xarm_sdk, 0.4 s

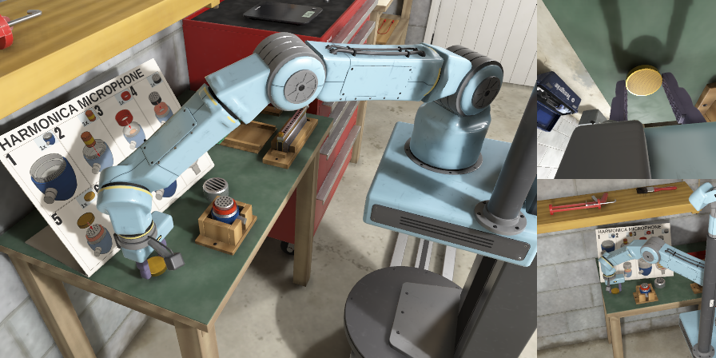R 528 489 22, 0 0 -100, 0 -100 0, 44. Base. Camera 90 904 667, 32 -72 -61, -92 -40 -1
arm.set_servo_cartesian([527.7, 489.4, 22.4, 179.8, 0.3, 0.0])
arm.set_gripper_position(520)
base.move(0.0, 0.0, 0.0)

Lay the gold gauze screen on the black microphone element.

arm.set_servo_cartesian([511.3, 458.0, 73.0, 179.7, 0.3, -0.1])
arm.set_gripper_position(486)
base.move(0.0, -0.2, 0.0)
